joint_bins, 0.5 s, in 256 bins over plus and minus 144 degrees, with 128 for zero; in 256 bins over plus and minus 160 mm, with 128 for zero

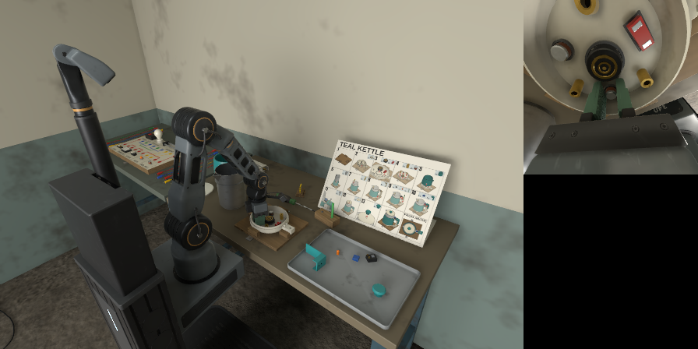R joints 6 9 138 0 33 28, 354 -31 33, 0 0 -100, -56 -83 0, 20. Torso joints 395. Base. Camera -334 -654 736, 67 57 -47, 63 -78 -6

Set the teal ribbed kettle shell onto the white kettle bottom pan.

128 122 126 128 136 128 53 128 128 128 128
